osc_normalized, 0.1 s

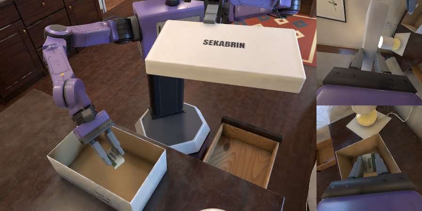R 674 -371 302, 61 36 -71, 50 -86 0, 35. L 530 -49 560, 85 -51 -9, -8 5 -100, 35. Camera 1093 -324 873, -70 15 -70, 26 96 -5

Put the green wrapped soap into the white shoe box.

[0.000, 0.000, -0.082, 0.000, 0.000, 0.000, 0.47, 0.000, 0.000, 0.000, 0.000, 0.000, 0.000, 0.47]
